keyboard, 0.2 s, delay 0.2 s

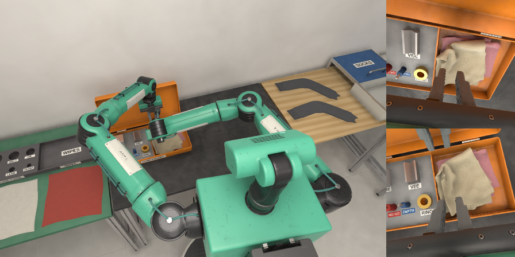R -171 991 718, -14 87 48, 96 -1 29, 18. L -209 991 827, 4 99 -12, 96 0 30, 18. Base. Camera 1142, 0 79 61, 100 0 0

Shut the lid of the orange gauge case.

R> d52 r11 s6 k2 q1 L> a4 r23 s2 i1 e12
